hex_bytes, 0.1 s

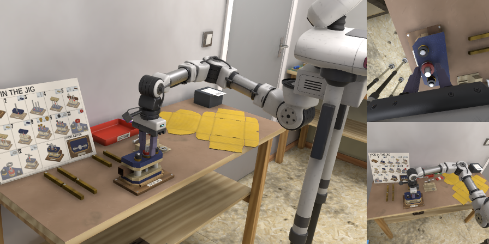R -70 608 1249, 0 100 0, -77 0 64, 36. Base. Camera 1547, 3 37 93, 100 -9 0

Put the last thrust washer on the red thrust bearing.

7E6811769800800800959800800800
